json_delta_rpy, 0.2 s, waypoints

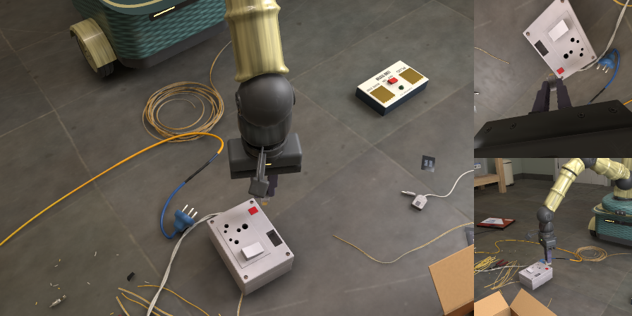R 616 -147 125, -1 0 -100, -51 -86 0, 14. Camera 950 -416 776, -51 33 -79, 59 80 -4

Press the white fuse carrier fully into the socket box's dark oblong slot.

{"arm": {"position": {"x": 34.3, "y": -14.6, "z": -0.4}, "rotation": {"roll": 0.0, "pitch": 0.0, "yaw": 13.0}, "grip": 0.00}}
